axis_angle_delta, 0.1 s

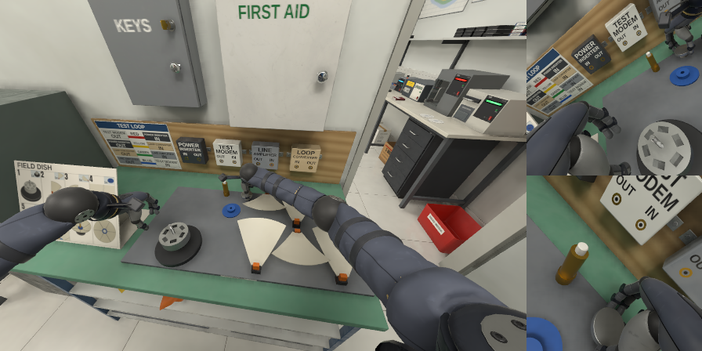R 743 -133 892, 0 0 -100, 99 -17 0, 46, tips 15 10 124, 24 72 125, 6 72 125, -10 43 56, -22 42 51. L 580 211 1025, 6 -4 -100, -96 27 -7, 41, tips 15 -19 125, 24 -75 125, 6 -75 125, -10 -40 66, -22 -39 60. Base. Camera 133 -25 1469, 76 -24 -61, -30 -95 0

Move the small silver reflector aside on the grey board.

right position: 0.0 0.0 -0.1; gripper: 4.7; thumb: 0.0 -0.1 0.0; index: 0.0 0.2 0.0; middle: 0.0 0.1 0.0; ring: 0.0 -0.1 0.0; little: 0.0 0.0 0.0
left position: 0.0 0.0 0.0; gripper: 4.1; thumb: 0.0 0.0 0.0; index: 0.0 0.1 0.0; middle: 0.0 0.0 0.0; ring: 0.0 0.0 0.0; little: 0.0 0.0 0.0
base: 0.0 0.0 0.0
